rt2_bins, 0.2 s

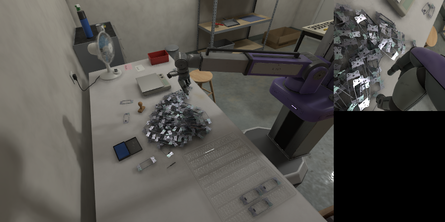R 695 -173 175, -20 43 -88, -5 -90 -42, 24, tips 15 18 122, 15 77 123, 6 36 87, -9 32 79, -18 32 70. Base. Camera 964 645 819, -12 -73 -68, -97 24 -9

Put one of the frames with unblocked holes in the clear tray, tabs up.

0 111 103 123 127 106 118 189 128 128 128 128 128 128 128 128 128 128 128 128 128 128 128 128 128 128
